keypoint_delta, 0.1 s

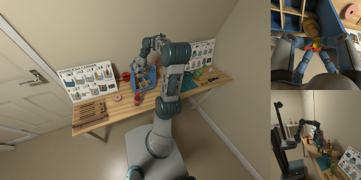R 5 531 611, -33 94 2, -93 -33 15, 30, tips 0 -25 156, 24 0 156, 0 24 156, -23 0 156. Base. Camera 733, 0 80 60, 100 0 0

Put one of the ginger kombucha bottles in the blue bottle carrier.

R507478497515502508507503514t500500501i502500500m500501500r497500500
